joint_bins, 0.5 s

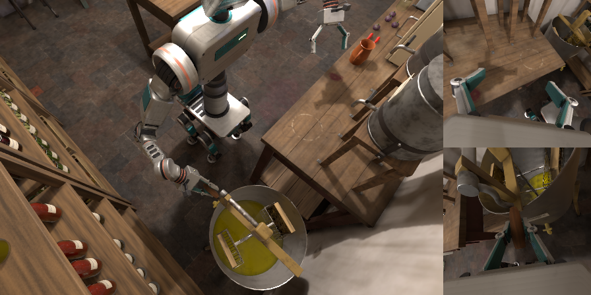R joints -7 35 36 121 -142 103 -24, 483 -480 432, 61 36 -70, 0 -89 -45, 28. L joints 6 75 34 137 -112 95 -19, 459 357 672, 58 -41 -71, -58 -82 0, 144. Torso joints 232. Camera 665 -613 1446, -27 29 -92, 72 69 0

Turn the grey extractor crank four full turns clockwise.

128 127 126 131 127 128 130 39 128 128 128 128 128 128 128 255 128
